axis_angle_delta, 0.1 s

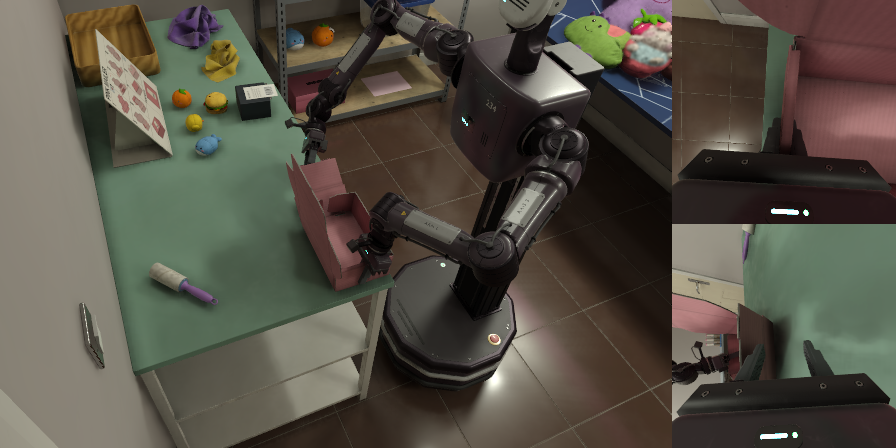R 469 -322 845, 46 72 -51, 0 -58 -82, 55. L 470 88 806, 29 0 -96, 0 -100 0, 9. Base. Camera 925 847 2015, -29 -60 -75, -92 39 4

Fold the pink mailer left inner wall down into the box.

right position: 0.0 0.0 0.0
left position: 0.0 0.1 -0.4; rotation: -0.32 -0.71 0.62 0.7; gripper: 0.6
base: 0.0 0.0 0.0
